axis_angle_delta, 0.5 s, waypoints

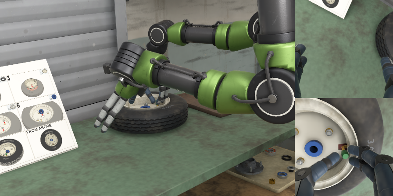R 650 -54 97, -14 -2 -99, -98 -13 14, 15, tips 0 -16 145, 12 15 147, -12 16 147. L 509 220 152, 59 0 -81, 28 -94 20, 126, tips 0 76 145, 12 -74 147, -12 -74 146. Base. Camera -344 849 505, 72 -63 -29, -66 -75 -4

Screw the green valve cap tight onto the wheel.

right position: 0.0 0.0 0.0; rotation: 0.40 -0.13 0.91 0.4; gripper: 0.4; thumb: 0.0 0.5 0.0; index: 0.0 -0.5 0.0; middle: 0.0 -0.5 0.0
left position: 0.0 -0.1 0.0; thumb: 0.0 0.0 0.0; index: 0.0 0.0 0.0; middle: 0.0 0.0 0.0
base: 0.0 0.0 0.0
